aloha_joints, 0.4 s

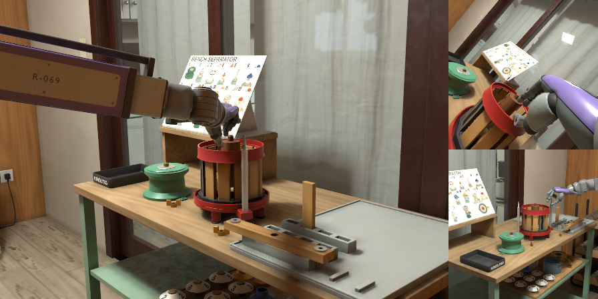R joints 5 77 50 77 -44 -92, 712 95 232, 45 35 -83, 61 56 56, 23, tips 15 29 122, 23 66 123, 7 66 122, -8 32 78, -18 32 71. Torso joints 696. Base. Camera -13 -948 456, 56 80 -20, 82 -58 -2
[0.094, 1.342, 0.050, 1.338, -0.771, -1.608, 0.24, 0.015, 0.029, 0.122, 0.023, 0.066, 0.123, 0.007, 0.066, 0.122, -0.008, 0.032, 0.078, -0.018, 0.032, 0.071, 0.696, 0.000, 0.000, 0.000]

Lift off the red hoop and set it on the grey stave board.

[0.091, 1.317, 0.055, 1.378, -0.777, -1.654, 0.24, 0.015, 0.030, 0.122, 0.023, 0.066, 0.123, 0.007, 0.066, 0.122, -0.009, 0.032, 0.078, -0.018, 0.032, 0.070, 0.696, 0.000, 0.000, 0.000]
